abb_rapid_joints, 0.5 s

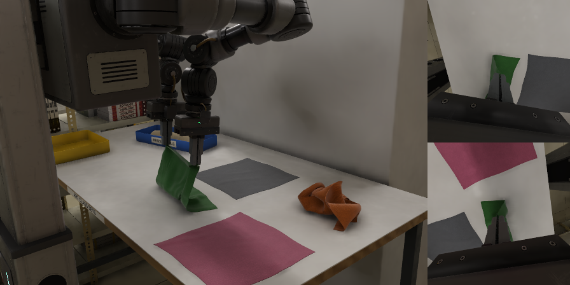R joints 87 -3 -113 117 -67 -8 128, 312 -16 145, -11 1 -99, -98 18 11, 2. L joints 89 25 -118 128 -66 -12 89, 346 188 148, -10 0 -99, 98 -18 -10, 2. Torso joints 858. Base. Camera -288 -893 514, 58 76 -29, 79 -61 -4
T_ROB_R: MoveAbsJ [86.6,-2.8,-113.1,117.0,-67.3,-8.0,127.7], vmax, fine, tool0;
T_ROB_R: g_MoveTo 2.3;
T_ROB_L: MoveAbsJ [89.5,25.4,-118.4,128.4,-65.9,-12.1,88.7], vmax, fine, tool0;
T_ROB_L: g_MoveTo 2.2;
Set_torso [857.8];
Set_base [0.0,0.0,0.0];

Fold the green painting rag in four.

T_ROB_R: MoveAbsJ [91.9,-7.4,-111.4,125.0,-71.1,-10.6,140.5], vmax, fine, tool0;
T_ROB_R: g_MoveTo 0.0;
T_ROB_L: MoveAbsJ [94.1,23.9,-118.7,137.3,-68.1,-16.7,98.8], vmax, fine, tool0;
T_ROB_L: g_MoveTo 0.0;
Set_torso [859.5];
Set_base [0.1,0.0,0.0];
